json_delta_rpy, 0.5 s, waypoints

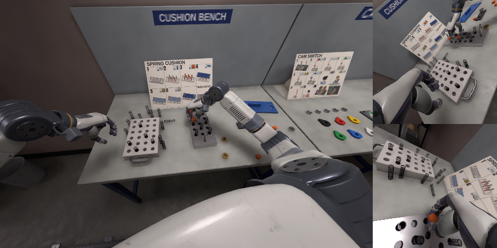R 535 -265 80, -5 1 -100, 79 61 -3, 15, tips 16 30 124, 24 60 126, 6 60 125, -11 43 56, -22 42 51. L 493 127 193, 0 0 -100, -70 72 0, 25, tips 15 -27 124, 24 -67 125, 6 -67 126, -10 -40 66, -21 -39 59. Base. Camera 120 -32 587, 59 -27 -76, -41 -91 0

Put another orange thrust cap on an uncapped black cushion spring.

{"right": {"position": {"x": -0.5, "y": 0.1, "z": -3.7}, "rotation": {"roll": -0.2, "pitch": -2.2, "yaw": 0.0}, "grip": 0.01, "thumb": {"thumb_x": 2.0, "thumb_y": 15.0, "thumb_z": -4.7}, "index": {"index_x": -0.8, "index_y": -7.8, "index_z": -2.2}, "middle": {"middle_x": -0.3, "middle_y": -6.6, "middle_z": -2.6}, "ring": {"ring_x": -0.2, "ring_y": 0.3, "ring_z": -0.4}, "little": {"little_x": 1.0, "little_y": -1.4, "little_z": 1.3}}, "left": {"position": {"x": 0.3, "y": -0.1, "z": -0.3}, "grip": 0.27, "thumb": {"thumb_x": 0.2, "thumb_y": -0.1, "thumb_z": 0.0}, "index": {"index_x": 0.0, "index_y": 0.1, "index_z": 0.0}, "middle": {"middle_x": 0.0, "middle_y": -0.3, "middle_z": -1.0}, "ring": {"ring_x": -0.1, "ring_y": 0.1, "ring_z": 0.0}, "little": {"little_x": -0.3, "little_y": 0.0, "little_z": -0.7}}}
